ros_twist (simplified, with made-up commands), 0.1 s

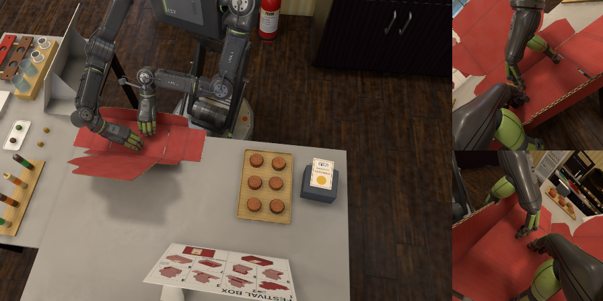R 516 -104 795, 0 3 -100, -28 96 3, 96, tips 15 -10 123, 21 102 126, 3 104 125, -13 105 122, -28 103 103. L 413 -68 796, 3 -1 -100, -96 -27 -2, 74, tips 15 -1 124, 21 -90 125, 3 -90 124, -13 -91 122, -28 -92 108. Base. Camera 916 570 2011, -38 -21 -90, -40 91 -4

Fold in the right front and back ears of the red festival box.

right_twist: {linear: {x: 0.000, y: 0.000, z: 0.000}, angular: {x: 0.00, y: 0.00, z: 0.00}}
right_gripper: {position: 0.096}
right_thumb: {thumb_x: 0.000, thumb_y: 0.000, thumb_z: 0.000}
right_index: {index_x: 0.000, index_y: 0.000, index_z: 0.000}
right_middle: {middle_x: 0.000, middle_y: 0.000, middle_z: 0.000}
right_ring: {ring_x: 0.000, ring_y: 0.000, ring_z: 0.000}
right_little: {little_x: 0.000, little_y: 0.000, little_z: 0.000}
left_twist: {linear: {x: -0.001, y: 0.000, z: -0.020}, angular: {x: 0.00, y: 0.00, z: 0.00}}
left_gripper: {position: 0.074}
left_thumb: {thumb_x: 0.000, thumb_y: 0.000, thumb_z: 0.000}
left_index: {index_x: 0.000, index_y: 0.000, index_z: 0.000}
left_middle: {middle_x: 0.000, middle_y: 0.000, middle_z: 0.000}
left_ring: {ring_x: 0.000, ring_y: 0.000, ring_z: 0.000}
left_little: {little_x: 0.000, little_y: 0.000, little_z: 0.000}
cmd_vel: {linear: {x: 0.000, y: 0.000}, angular: {z: 0.00}}
